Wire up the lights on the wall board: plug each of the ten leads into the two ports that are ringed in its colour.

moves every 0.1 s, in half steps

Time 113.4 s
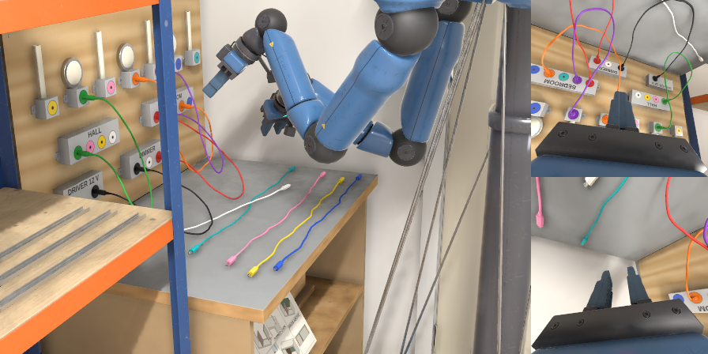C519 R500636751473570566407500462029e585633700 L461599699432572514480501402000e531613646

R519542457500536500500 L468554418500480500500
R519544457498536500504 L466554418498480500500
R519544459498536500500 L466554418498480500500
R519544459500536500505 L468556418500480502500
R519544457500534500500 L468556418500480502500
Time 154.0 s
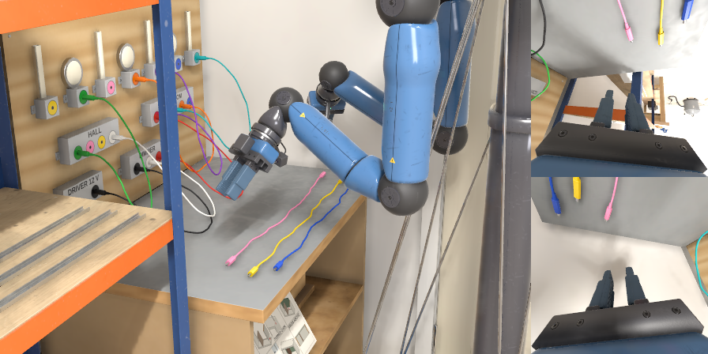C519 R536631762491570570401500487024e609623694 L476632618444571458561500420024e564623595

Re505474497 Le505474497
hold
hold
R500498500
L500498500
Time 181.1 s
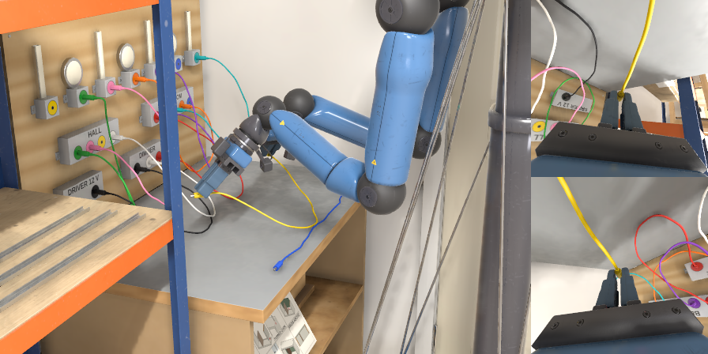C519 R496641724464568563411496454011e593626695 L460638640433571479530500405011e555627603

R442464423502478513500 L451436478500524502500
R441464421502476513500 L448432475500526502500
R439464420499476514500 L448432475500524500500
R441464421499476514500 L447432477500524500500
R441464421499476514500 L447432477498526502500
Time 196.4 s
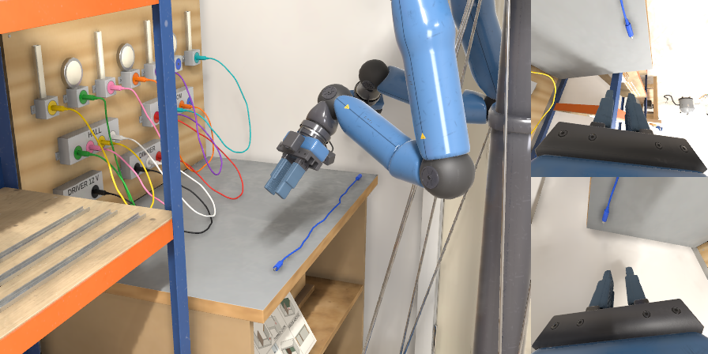C519 R559630752491571570401500487024e638604683 L502630611444571457561500420024e580607573

hold
R500498500
L500498500
R500504500500502500500 L502504500500498500500
R502512500500508500500 L504520503500492500500
R502522498500516500500 L504540509500486500500
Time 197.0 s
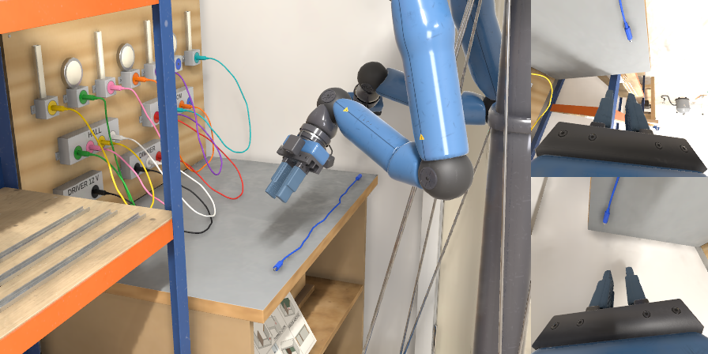C519 R560632752494570571400499491024e638605683 L502633611446571455564500423024e579608573

R500538498500522500500 L507564514500480500500
R500548498498528500500 L511578517500474500500
R502552498498532500500 L513578517500474500500
R502552498500532500500 L511566515500478500500
R505552497500534498500 L508546510502484500500
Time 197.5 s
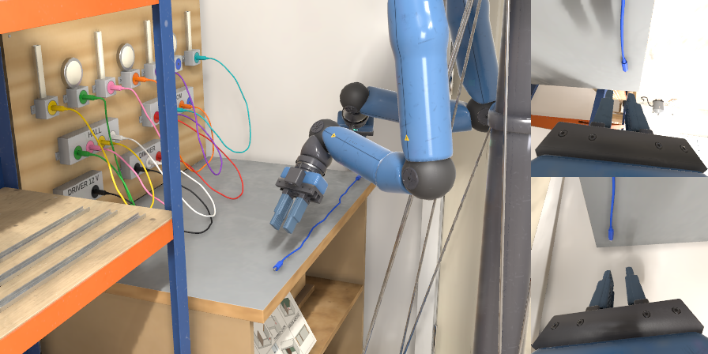C519 R560646751514571569402500520024e630608688 L505652615456570443579500439024e573610580

R505548497500532500500 L505526505502492500500
R503542496500526500500
R500530498498518500500
R500516498498510500500
R500508498 L500500500
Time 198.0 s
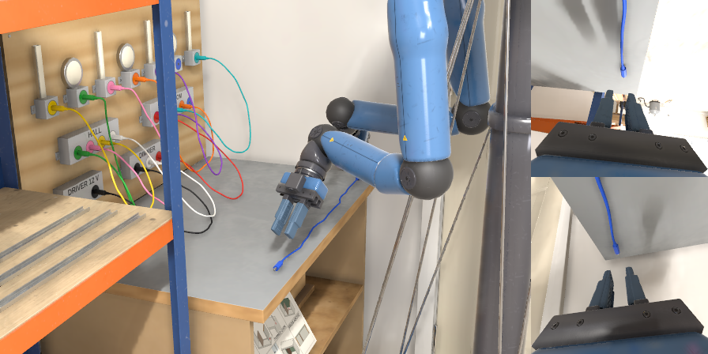C519 R561655751527571565407500538024e622610691 L505655615458570443580500441024e572610581

hold
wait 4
L498498500
hold
hold
hold
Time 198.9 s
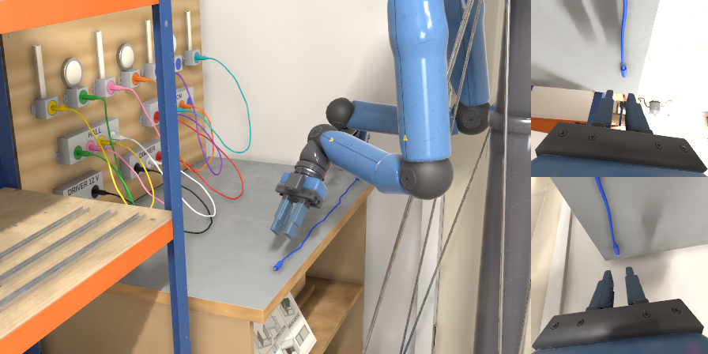C519 R561655751527571565407500538024e622610691 L505655615458570443580500441024e572611581

R504516509500502500500 L497516493500496498500
R507532516 L493534486500492498500
R508544520 L489546483500492500500
R508550520502500502500 L489550483500492500500
R505544513 L494544489
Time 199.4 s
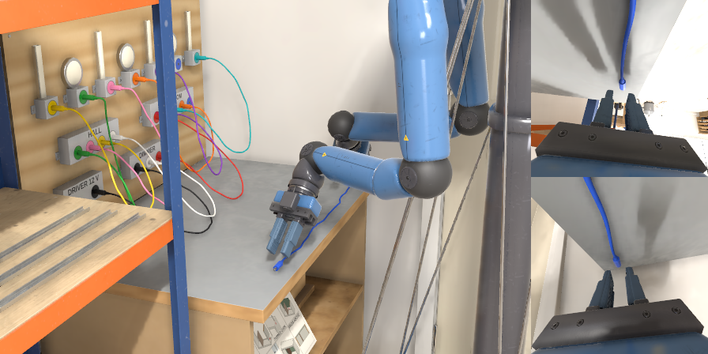C519 R563666755527571565408500539024e621611690 L503665612462571440584500446024e572611583

R503534505500500500500 L499534496
R500522502 L500522498
R500512500 L500512500
L500506500
hold
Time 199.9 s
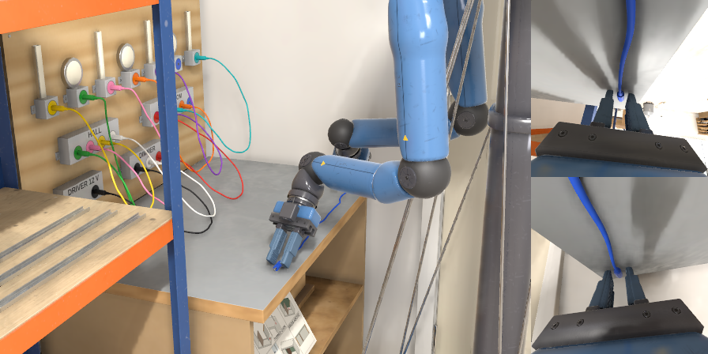C519 R563670755527571565408500539024e620611690 L503670611462571440584500446024e572611584

R500500500 L502500500500498500500
R500500500500500500476 L502498500500498500476
hold
hold
hold
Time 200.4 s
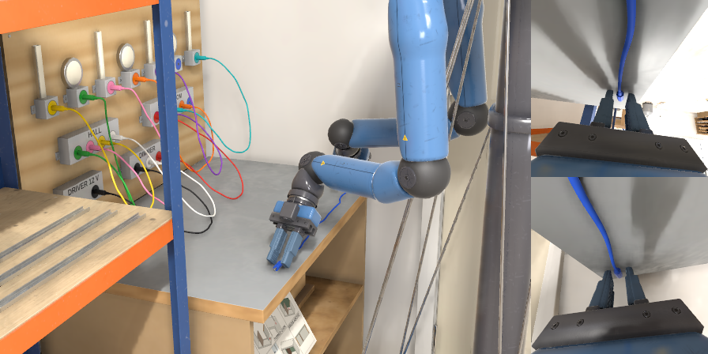C519 R563670755527571565408500539019e620611690 L503670611463571440585500447020e572611584

hold
hold
hold
hold
R500490498 L500490500
R498478498 L500478502
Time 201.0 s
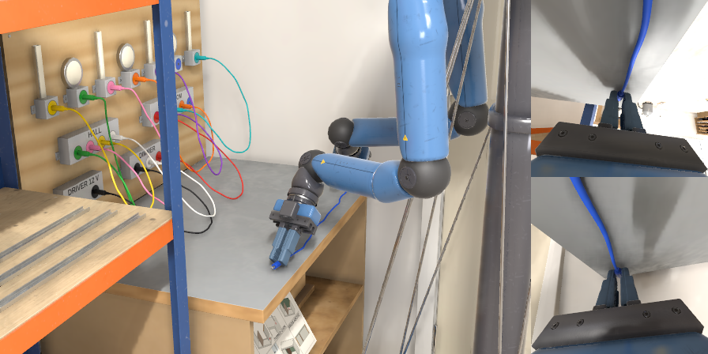C519 R563669755527571565408500539011e620611690 L503669611463571440585500447011e572611584

R495466497500498500500 L498462510500504500500
R488456498500494500500 L494450521500508500500
R475454501502486498500 L486444540500514500500
R460456504504476499500 L476442558500520500500
R450458506506470499500 L469442573500526500500
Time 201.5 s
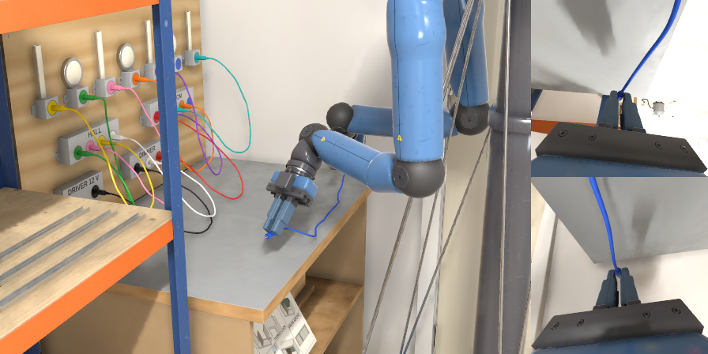C519 R556657755518569570403500525011e621611690 L499654622455571446577500436011e570611586

R446462505506468499500 L468442579500528500500
R444462505506466499500 L467442581500530500500
R444462505506466499500 L467442581500530500500
R444462505506466499500 L467444581500530500500
R444464505506466501500 L467444581500530500500
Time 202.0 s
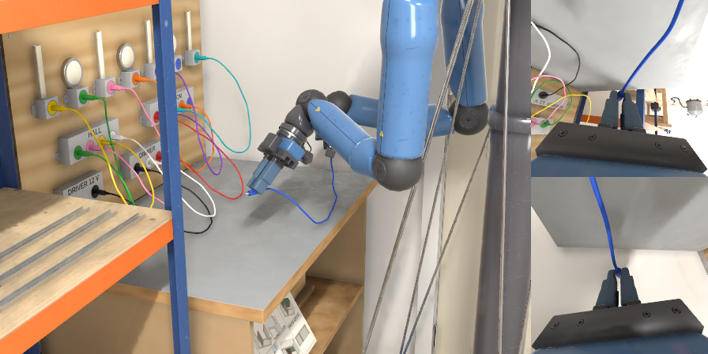C519 R540646757495565576400500493011e620611691 L490638645442571461555500417011e562612598

R444462505506466501500 L467442581500530500500
R444462505506466501500 L467442581500530500500
R444462503505466503500 L467442581502530500500
R444462503505464503500 L467442581502530500500
R444462503505464503500 L469442582500530502500
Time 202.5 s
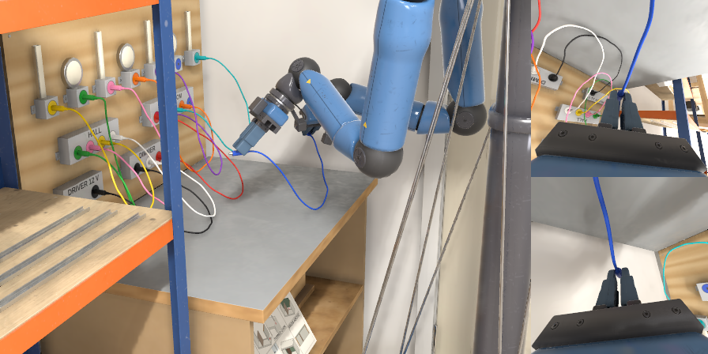C519 R526637758471561574407500464011e619611691 L481623666434571478532500405011e554610613

R444462503505466503500 L469444582500530502500
R444462503505466503500 L469444582500530500500
R446462503505466503500 L467442581500530500500
R446462503504466503500 L467442581502530500500
R444462503504466503500 L469444582502530500500
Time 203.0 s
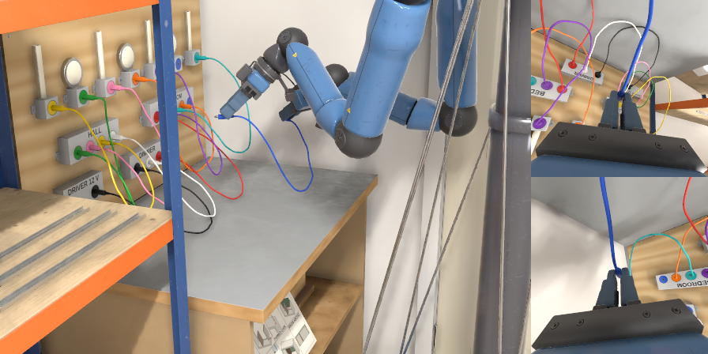C519 R509625759445556561426500433011e613612692 L472606691430571500501500400011e546605628

R444462503505466505500 L469442582500530500500
R446462503505466505500 L469442582500530500500
R447464501503466505500 L471442582502530500500
R449464502503466505500 L471442582502530500500
R453468503503470505500 L473448574500528500500
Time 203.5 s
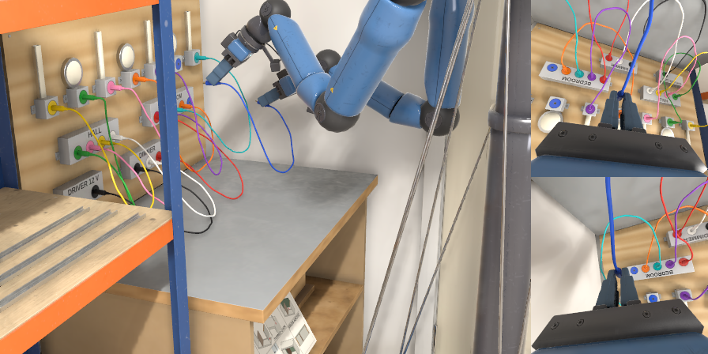C519 R494615760425551542451500413011e604612696 L463590714432571519472500404011e536594643

R461472502502474502500 L475454562500524500500
R473480501502482502500 L483468542500516500500
R488488500500492502500 L493482523502510500500
R496496497500496500500 L498492510
hold
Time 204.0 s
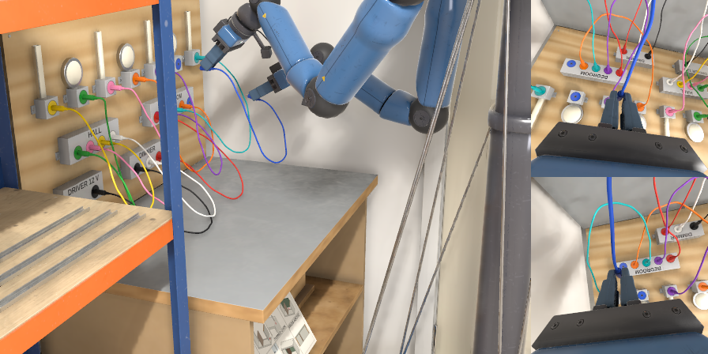C519 R489612760420550533462500408011e598612700 L460584722435571527462500408011e532588650

hold
hold
hold
hold
hold
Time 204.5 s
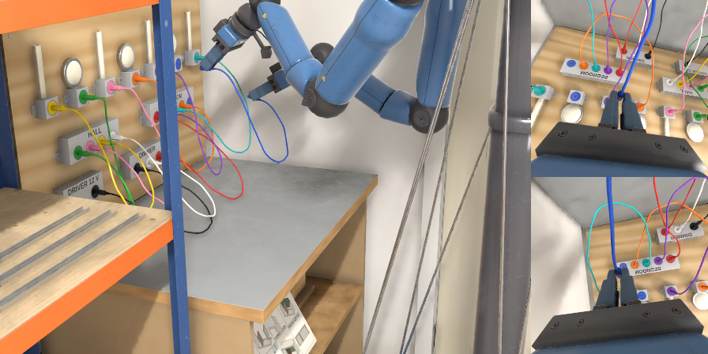C519 R489612760420550534461500408011e598612700 L460584722435571527462500408011e531588650

R484502507498500498500
R466506516497500493500
R451510521496502489500
R440512525494502489500
R436512526494500489500
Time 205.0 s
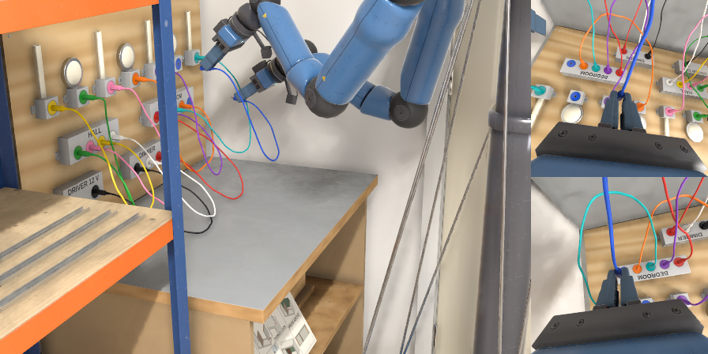C519 R476614765425557532461500408011e587610706 L460584722435571527462500408011e532588650

R438512524495500487500
R438512524495500487500
R440512525495500487500
R440510527495500487500
R442510523494500489500
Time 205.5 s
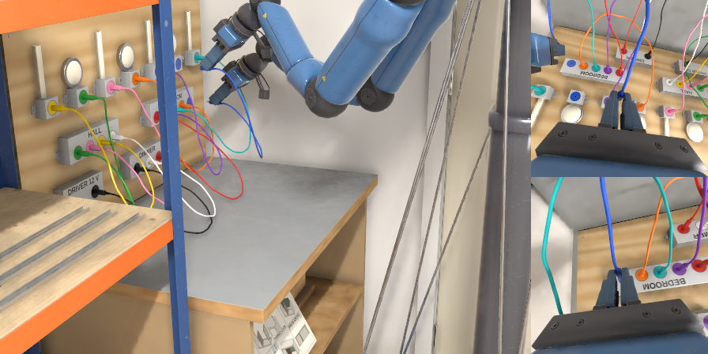C519 R459618772433568529461500408011e567602717 L460584722435571527462500408011e532588650

R458508516496500491500
R476504509
R491500504
R500498502500500500500 L502498498
hold
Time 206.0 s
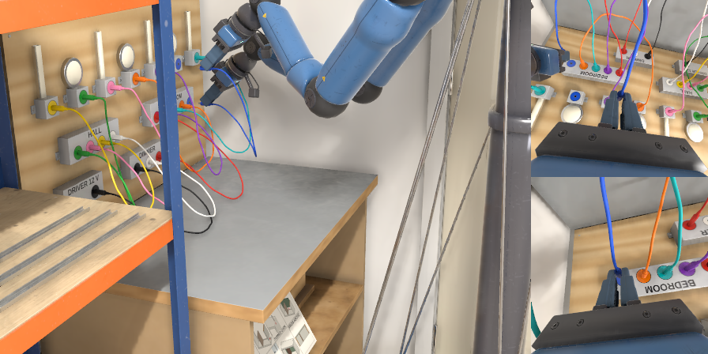C519 R454619774435571528461500408011e560597720 L460584722435571527462500408011e532588650

hold
hold
hold
hold
R491498502
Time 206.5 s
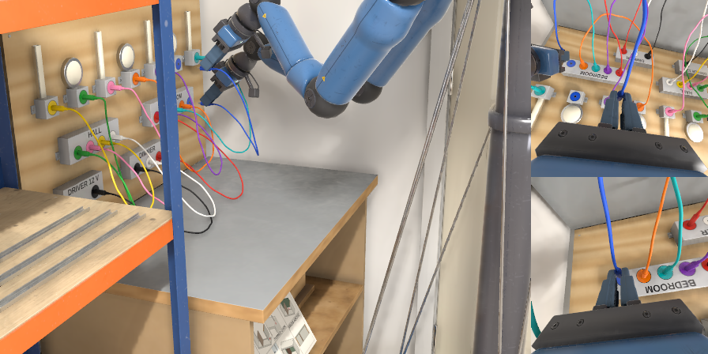C519 R454619775435571528461500408011e560597720 L460584722435571527462500408011e532588650

R481498504
R476500505500498500500
R476500507
R480498506
R483498505
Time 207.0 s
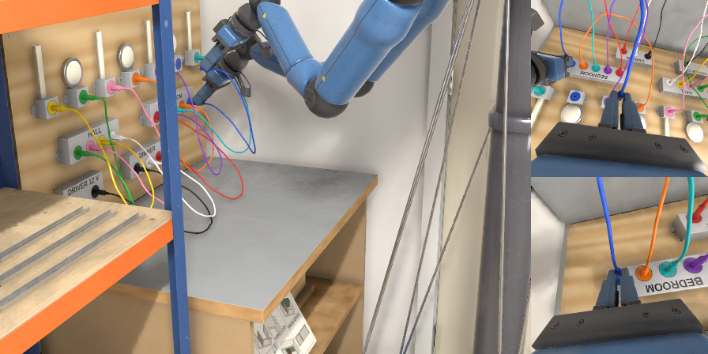C519 R448619776435571527462500408011e555593723 L460584722435571527462500408011e532588650

R482498509
R480498508
R480498508
R478498510
hold
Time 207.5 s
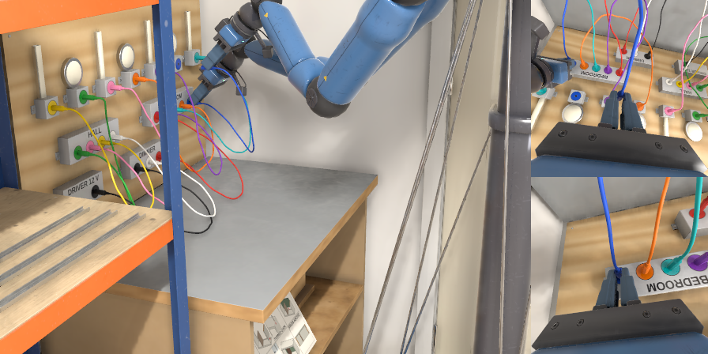C519 R445619778436572526462500408011e552590724 L461584722435571527462500408011e532588650

hold
R493498503502500502500
R500498498500500500513
R502500498
hold
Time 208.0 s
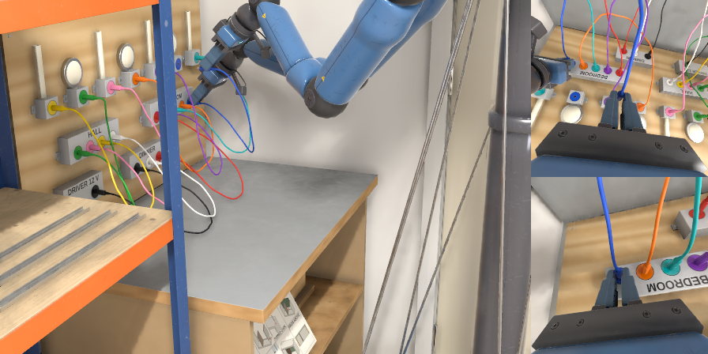C519 R445619778436572526462500408020e552590724 L460584722435571527462500407011e531588650

hold
R502496498
R509492496
R520488492 L502500502
R538484483 L502500513505500497500
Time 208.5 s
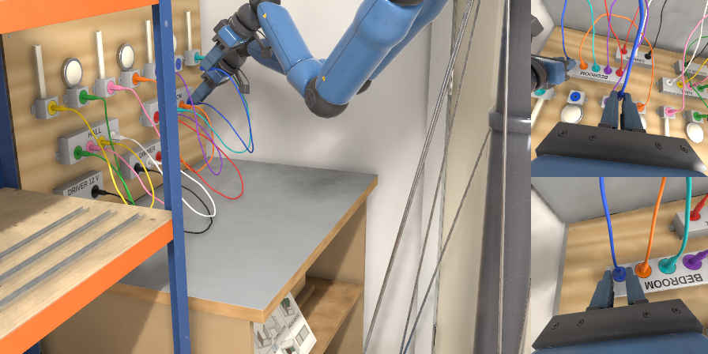C519 R447618776436572526462500408024e554592723 L460584722435571527462500408011e532588650

R558480475 L503498527511500494500
R575482470 L503498547520500492500
R586486466 L503498566527502489500
R593492464 L505498576531502488500
R593494466500502500500 L504500580533500486500
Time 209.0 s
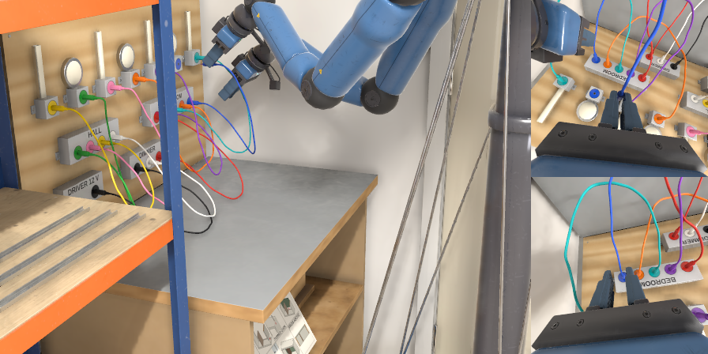C519 R471613767436572527461500408024e570603716 L461584739442569543463525411011e530584653

R589500485500508500500 L504500580535500487500
R586506509500514500500 L501500578533502488500
R580514537500524500500 L490504567526502491500
R571518553502530500500 L481508553520500492500
R553516550502526500500 L468514538
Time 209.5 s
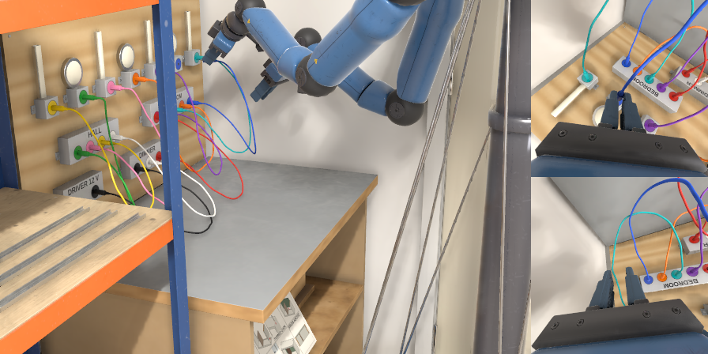C519 R493616774442571539444500417024e585609709 L458586757448562559467549419011e527578658

R538512536502518500500 L458516526
R521506518500510500500 L458514518502502500500
R507502506 L465512511
L476508505
L489504504
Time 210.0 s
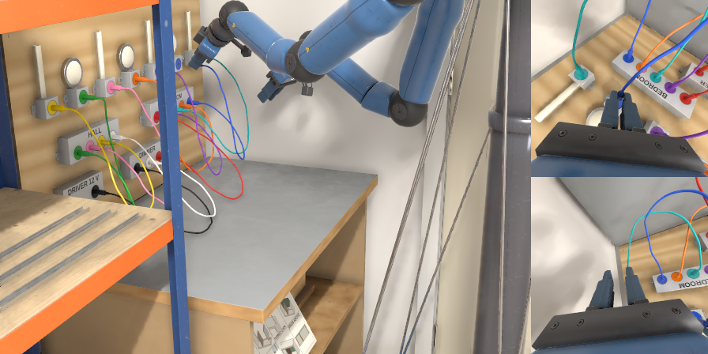C519 R496618778444571543439500421024e587610709 L449589761449561560466550420011e521571660

hold
L500498500
hold
hold
hold
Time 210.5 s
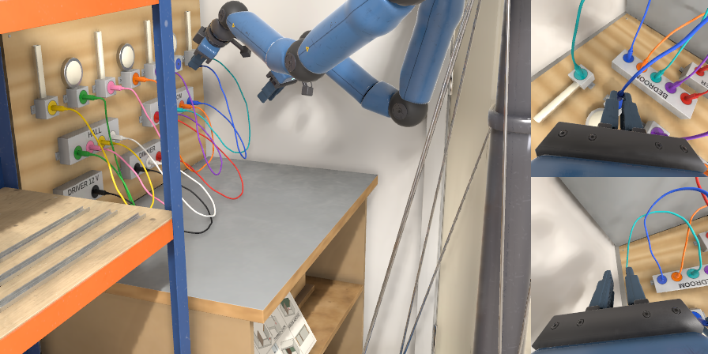C519 R496617778444571543439500421024e587610709 L449589762449561560466550420011e521570661

L489498502
L480498506500498500500
L478498508
L478498510
L480498508
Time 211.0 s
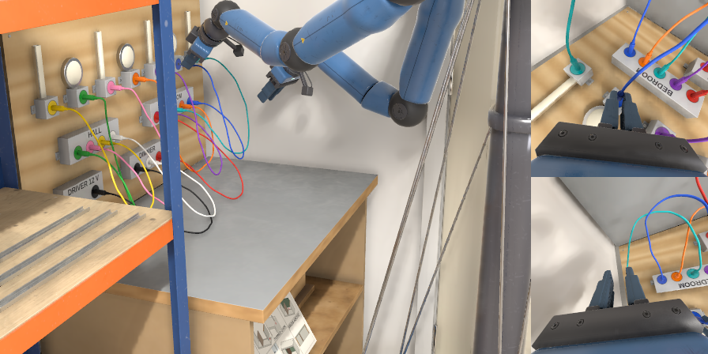C519 R496617778444571543439500421024e587610709 L443589764448561560467550420011e518565663

L482498507
L480500506
L476498507
L476498507
L476500505
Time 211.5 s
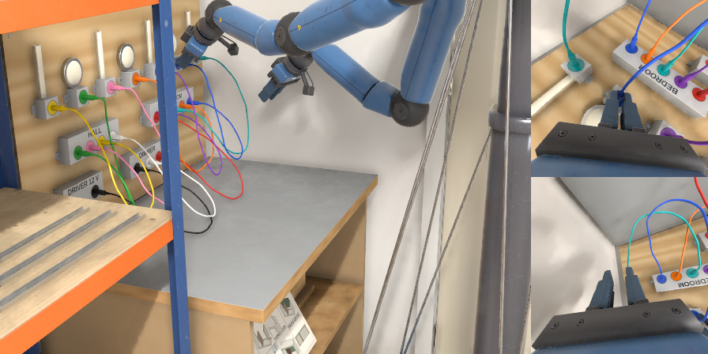C519 R497617777444571543439500421024e587610709 L441589765450563559467550420011e515557665

L481500504
R495504503500500500500
hold
hold
L489500502502498502500
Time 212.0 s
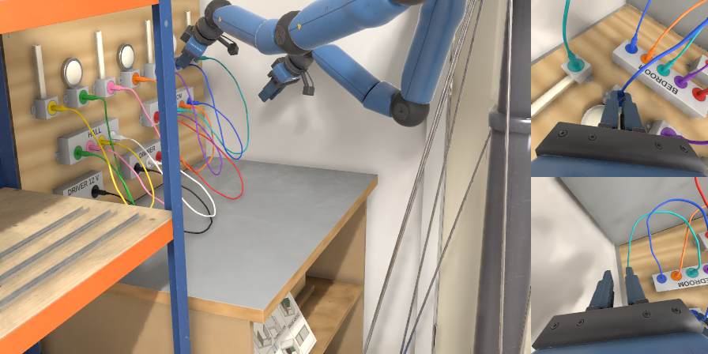C519 R497617777444571543439500421024e587610709 L441589765450563560467550420011e515557665

L498500498500498500513
L500500498
hold
hold
L504496499
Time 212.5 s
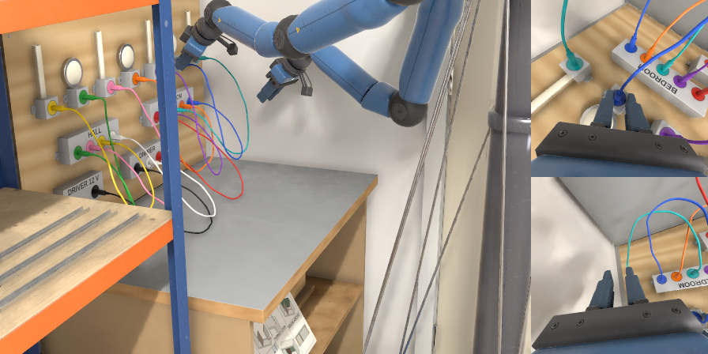C519 R496617778444571543439500421024e587610709 L440589765449563559468550420024e515558665

L511492496
L520488492
L540482484
L560476475
L576480466
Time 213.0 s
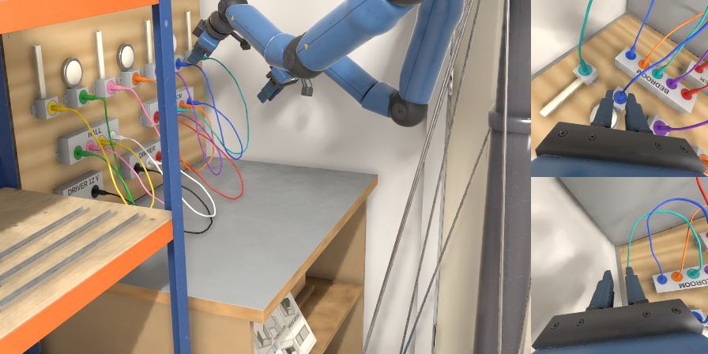C519 R496618778444571543439500421024e587610709 L451584760449563559467550420024e521569661

L586486460496500501500
L581496453489500504500
L572502447482500509500
L561512443473500511500
L553516439469500514500
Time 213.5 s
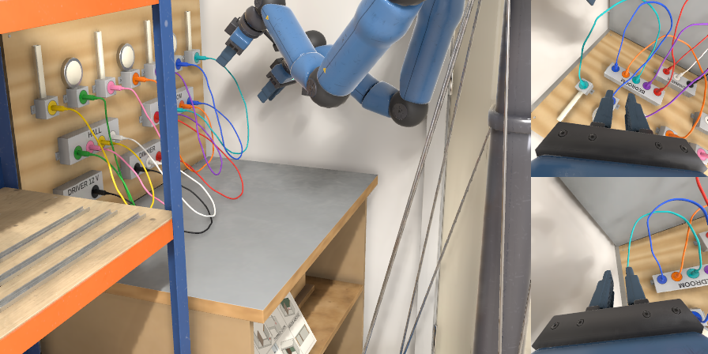C519 R496618778444571543439500421024e587610709 L471585746445568549464534413024e533584655

L550518437466500516500
L550518437464500515500
L547518440467498514500
L541516449473498511500
L527510467482500509500
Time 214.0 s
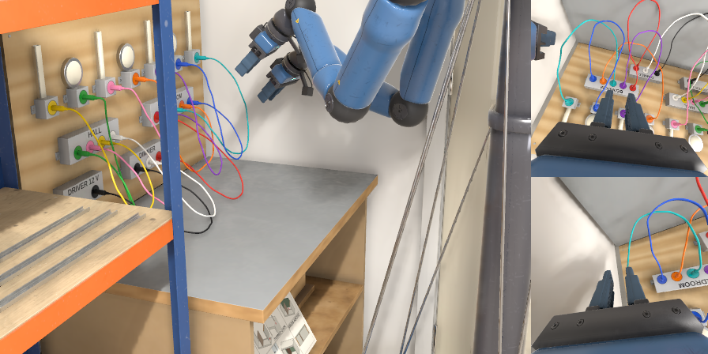C519 R497617778444571543439500421024e587610709 L483589730436571530462504408024e543591651

L514506482489500504500
hold
L500500498
hold
hold
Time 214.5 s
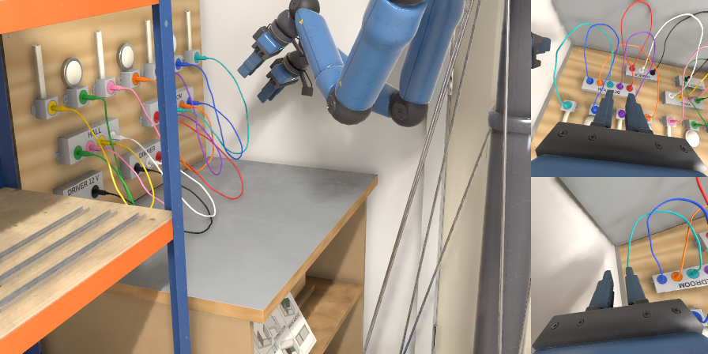C519 R496618778444571543439500421024e587610709 L484590729435571527462500408024e544592650

hold
hold
hold
hold
hold
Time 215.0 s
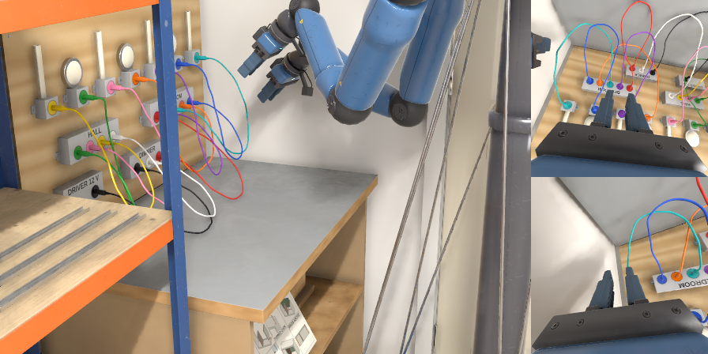C519 R496618778444571543439500421024e587610709 L484590729435571527462500408024e544592650

done
